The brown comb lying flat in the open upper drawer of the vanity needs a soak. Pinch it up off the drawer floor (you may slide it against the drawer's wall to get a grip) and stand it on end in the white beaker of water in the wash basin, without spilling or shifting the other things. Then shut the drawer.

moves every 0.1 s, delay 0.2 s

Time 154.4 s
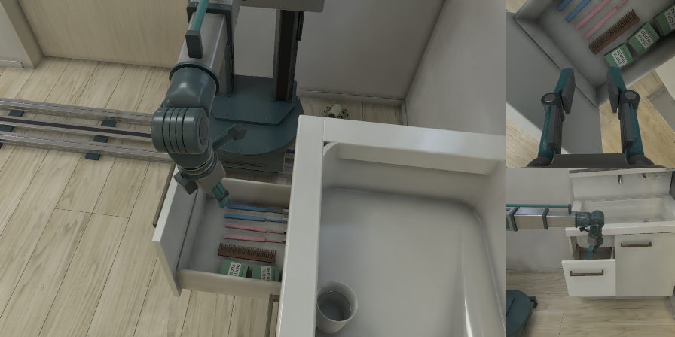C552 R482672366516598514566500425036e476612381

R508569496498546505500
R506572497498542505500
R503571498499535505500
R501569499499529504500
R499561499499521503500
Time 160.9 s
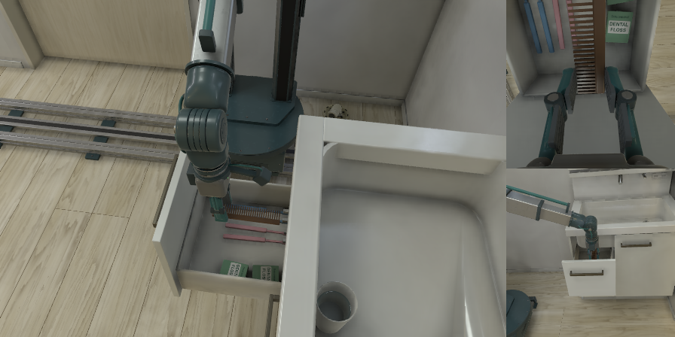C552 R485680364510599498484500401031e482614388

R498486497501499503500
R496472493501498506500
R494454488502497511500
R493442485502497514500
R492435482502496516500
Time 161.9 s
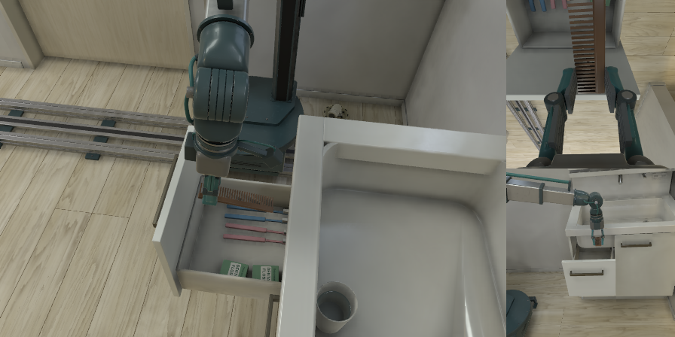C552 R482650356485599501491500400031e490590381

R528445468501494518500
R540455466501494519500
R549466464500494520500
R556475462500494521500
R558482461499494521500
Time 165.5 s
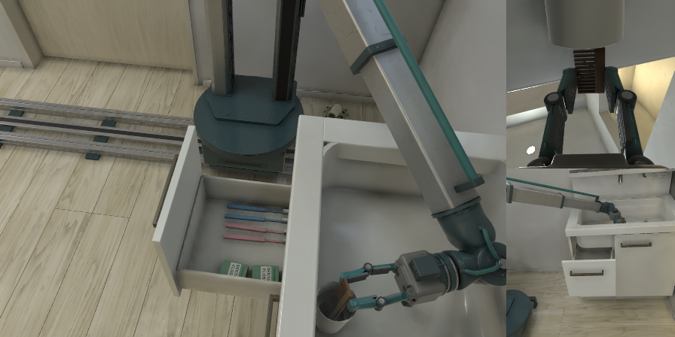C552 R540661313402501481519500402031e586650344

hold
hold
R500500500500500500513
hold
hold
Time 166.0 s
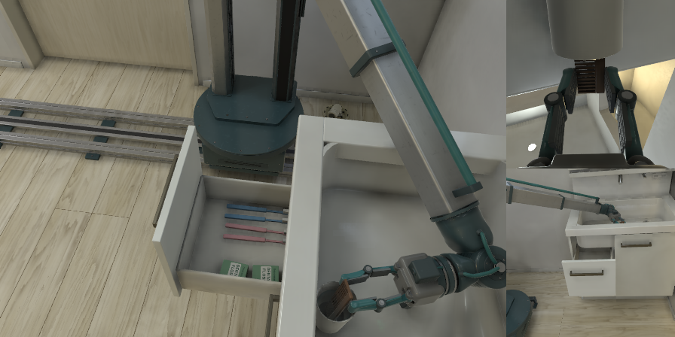C552 R541662313402500481519500402031e587651344

hold
hold
hold
hold
hold
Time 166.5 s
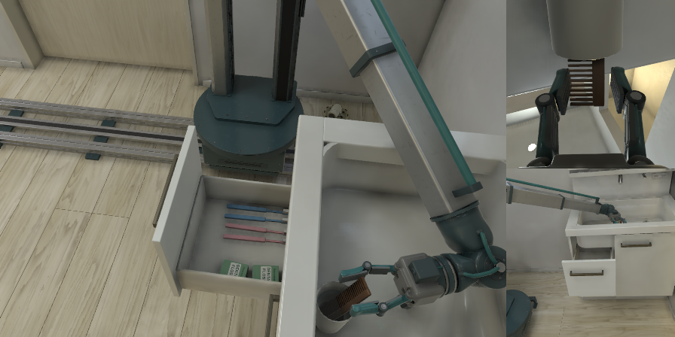C552 R541662313402500481519500402044e587651344

R500489500
R499476500
R497464502500501498500
R493458505501502495500
R485459511502503489500
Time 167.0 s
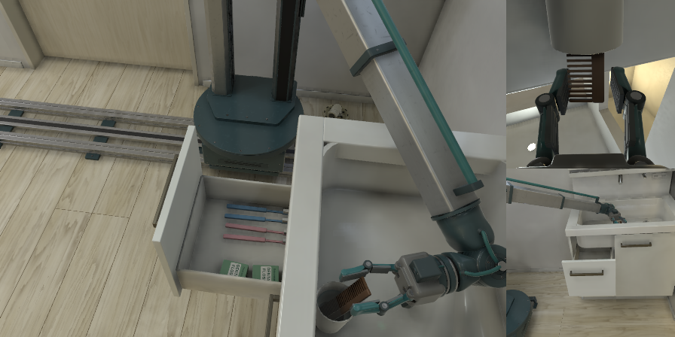C552 R541659313402500481519500402044e587649344

R477463516503505483500
R470471520503506479500
R465480522503507476500
R463489524503507475500
R462493524503507475500
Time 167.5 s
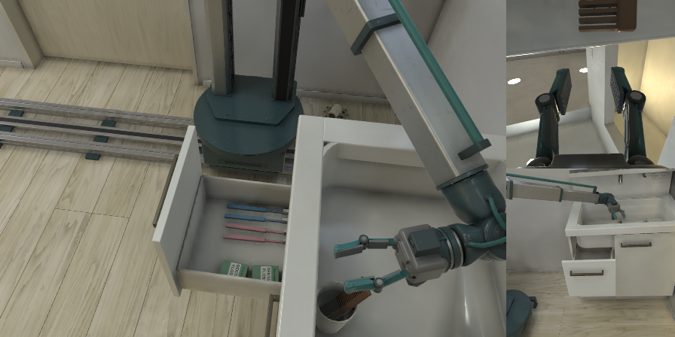C552 R533644318403519487514500401044e577623347

R461497525502508475500
R461499524502508475500
R460502524501508474500
R461503523501507474500
R461504523500507474500
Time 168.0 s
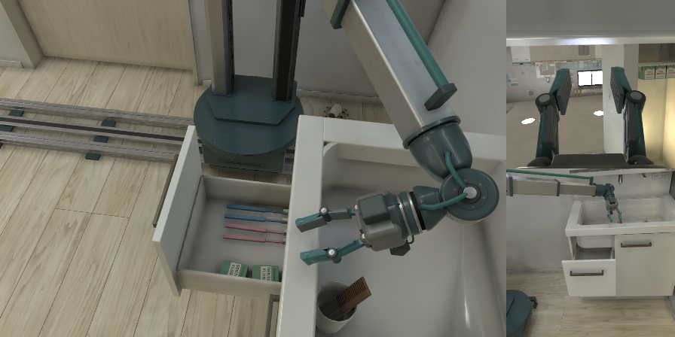C552 R520641326412547496504500400044e562608351

R461505523500507475500
R461506523499507475500
R461507523498508475500
R461508523498508474500
R461508522497508474500
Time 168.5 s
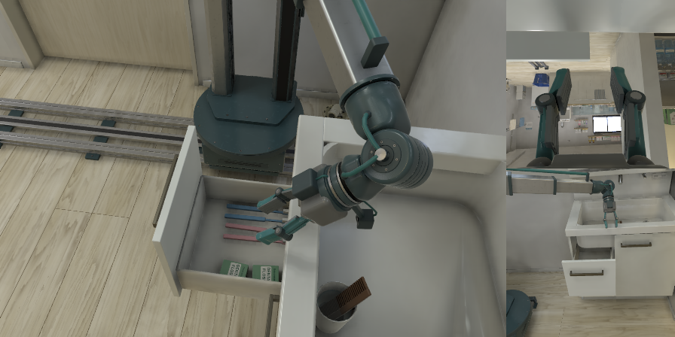C552 R504643336433574504495500400044e537595357

R461508522497507474500
R460508522496507475500
R459509522496507475500
R459509522496507475493
R458510522495507475500
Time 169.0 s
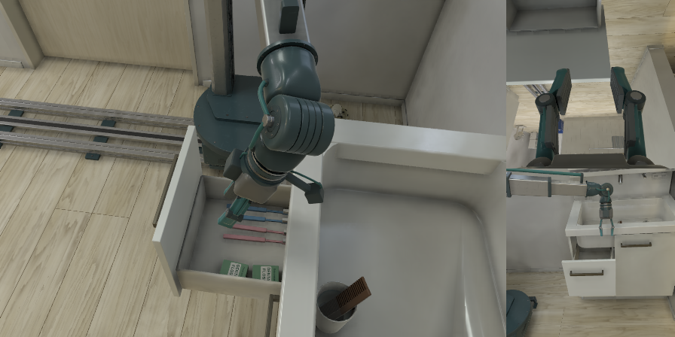C552 R489646345463593506484500401044e509589366

R458510523495507475486
R457511523494508476500
R456511523493508476490
R456513524493508476500
R456514524492507476491
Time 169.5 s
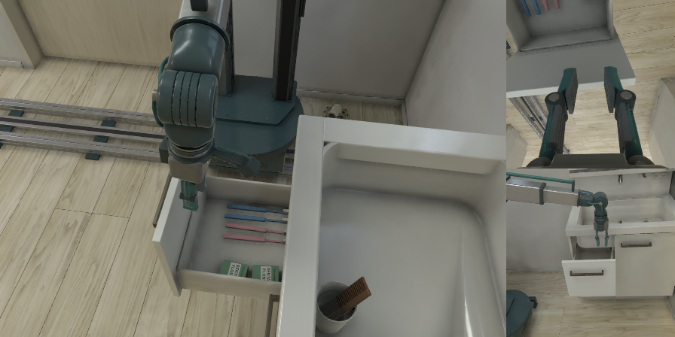C552 R473650353496600501475500403030e478588377

R458516524492507476500
R459517523491507476500
R462521524491508476500
R465525524491508476500
R471530523490508477500
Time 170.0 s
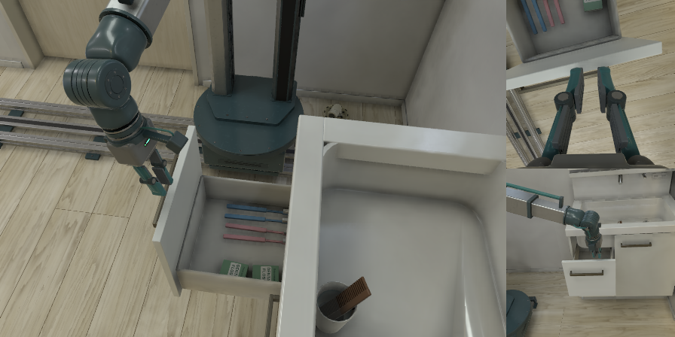C552 R456656363528595489465500406016e448595392

R479533521490508478500
R493533517491507481500
R507530512493505485500
R517523506496503491500
R521515502498502495500
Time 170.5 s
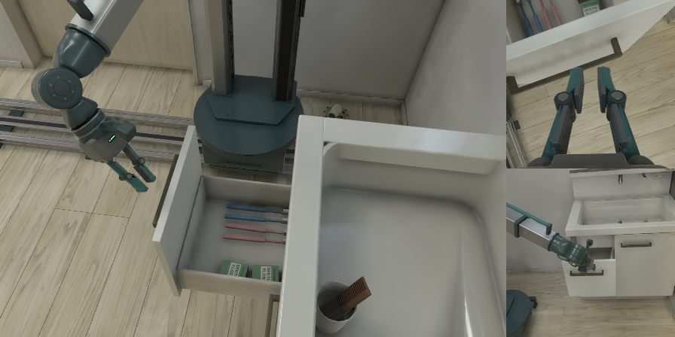C552 R446667372554580473455500410015e427612407

R517508500
hold
hold
hold
hold
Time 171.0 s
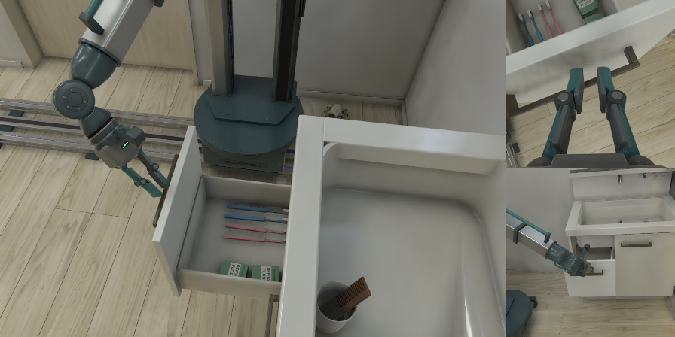C552 R452674373559574469453500412015e429621411

R507500499
R514500499
R524500498
R532500497
R542500495
R550500494
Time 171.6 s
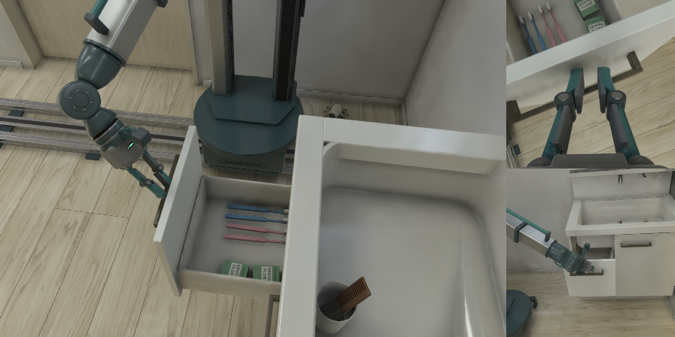C552 R456674372559574468453500412015e435621410

R556500493
R559500492
R560500492
R561499492
R561499492
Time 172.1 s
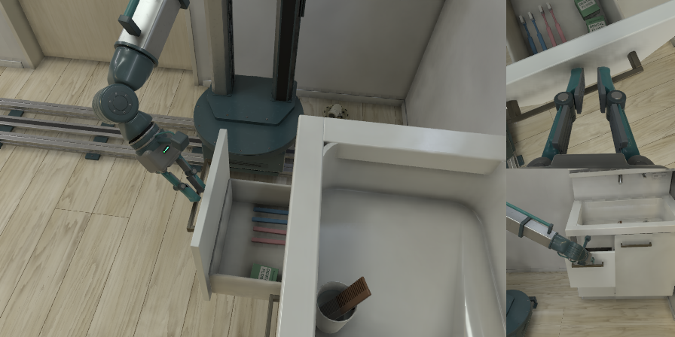C552 R474674370559574469453500412015e449620409

R561499492
R559499493
R556500493
R549500494
R541500495
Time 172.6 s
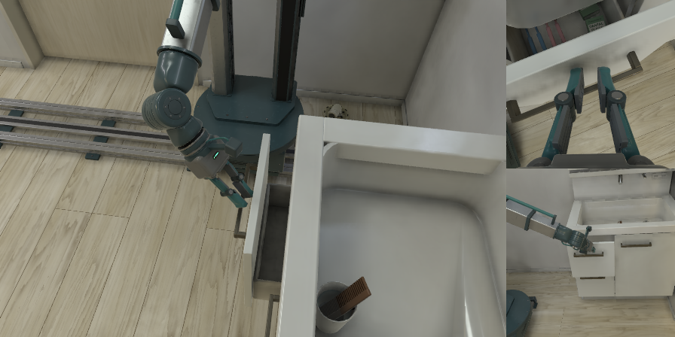C552 R497674367559575469453500412015e469620406

R531500496
R523500497
R518500498
R515500498
R510500499
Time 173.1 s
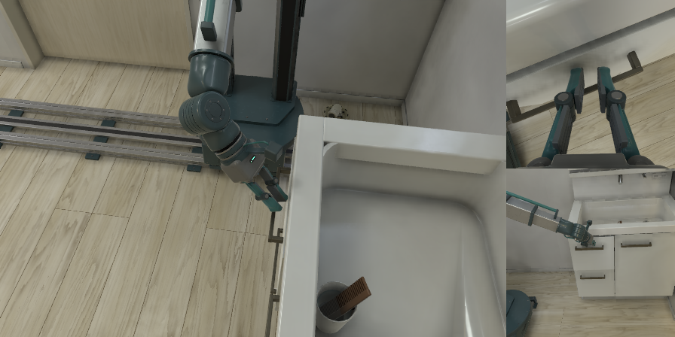C552 R513674364559574469453500412015e482620404

hold
hold
R491497501
R478493503
R462485505
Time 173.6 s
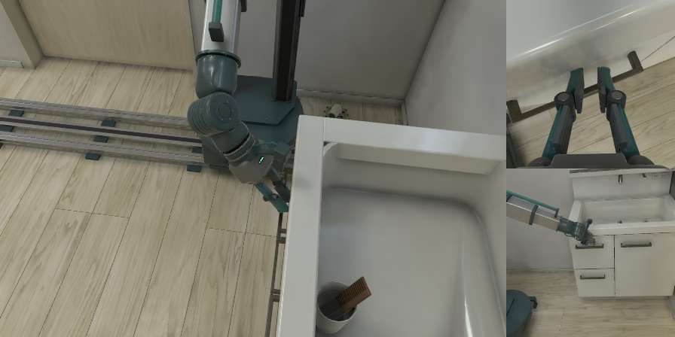C552 R516674364559574469453500412015e485620404

R451479506499500500540
R448475507500500500540
R448474507500500500540
R455478506500500500540
R463482505500500500540
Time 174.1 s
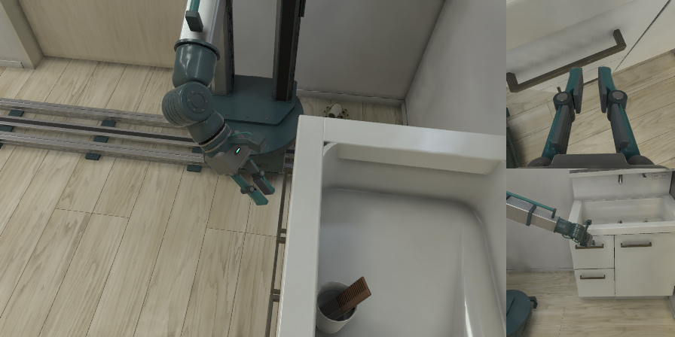C552 R503668366559574468453500412021e473615406

R477488503500500500540
R488494501500500500537
hold
hold
R500500500
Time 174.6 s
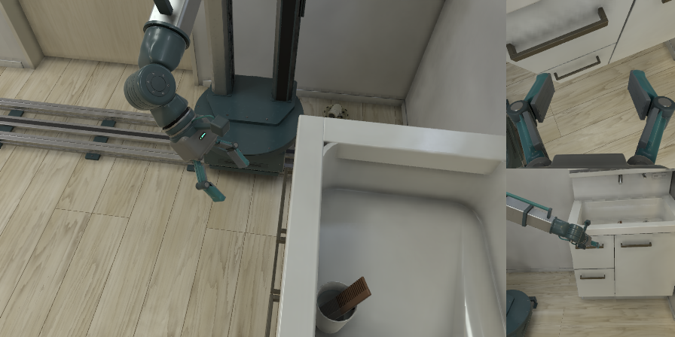C552 R490661368559574468453500412087e462609408

hold
hold
hold
hold
hold
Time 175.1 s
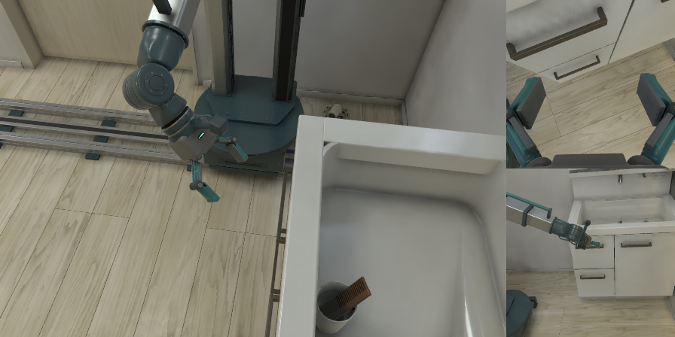C552 R489661368559574468453500412096e462609408

hold
hold
hold
hold
hold
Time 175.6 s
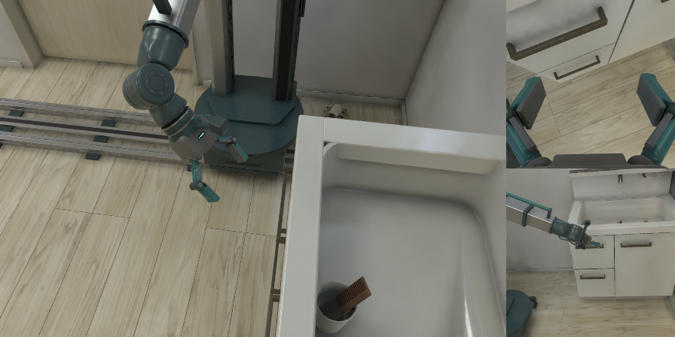C552 R489661368559574468453500412096e462609408

done
